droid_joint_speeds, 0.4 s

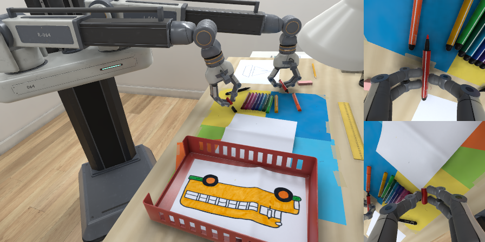R joints -55 85 257 7 -70 151, 447 455 80, 5 28 -96, -12 -95 -28, 8, tips 0 -13 145, 12 12 146, -12 12 146. L joints 61 81 256 0 -80 4, 379 754 15, 1 0 -100, -42 -91 -1, 8, tips 0 14 130, 12 -11 130, -12 -11 129. Torso joints 600. Camera 1088 67 496, -80 26 -55, 38 92 -12

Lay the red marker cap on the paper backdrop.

[-0.04, -0.08, 0.021, -0.25, -0.43, 0.02, 1.00, 0.000, 0.000, 0.000, 0.000, 0.000, 0.000, 0.000, 0.000, 0.000, 0.00, -0.05, 0.008, 0.00, 0.05, 0.00, 1.00, 0.000, 0.000, 0.000, 0.000, 0.000, 0.000, 0.000, 0.000, 0.000, 0.000]
